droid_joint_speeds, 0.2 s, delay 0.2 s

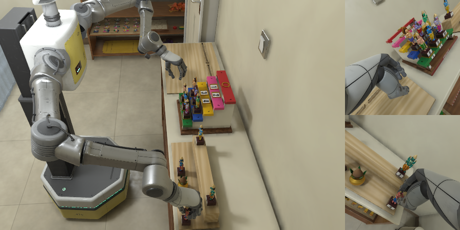R joints 47 86 -59 79 99 -39 -6, 649 -655 89, 0 0 -100, 99 11 0, 7, tips 17 38 134, 24 63 136, 6 61 136, -11 55 131. L joints 76 63 -99 132 14 -59 97, 590 122 101, 20 -6 -98, -93 31 -21, 27, tips 15 -29 134, 25 -72 135, 6 -73 135, -11 -73 131. Torso joints 672. Base. Camera 605 -1189 1045, -2 73 -68, 100 4 1

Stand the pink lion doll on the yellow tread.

[0.22, 0.25, 0.15, 0.23, 0.01, -0.37, 0.17, 1.00, 0.000, 0.000, 0.000, 0.000, 0.000, 0.000, 0.000, 0.000, 0.000, 0.000, 0.000, 0.000, 0.00, 0.00, 0.00, 0.00, 0.00, 0.00, 0.00, 0.74, 0.000, 0.000, 0.000, 0.000, 0.000, 0.000, 0.000, 0.000, 0.000, 0.000, 0.000, 0.000, 0.000, 0.000, 0.000, 0.00]
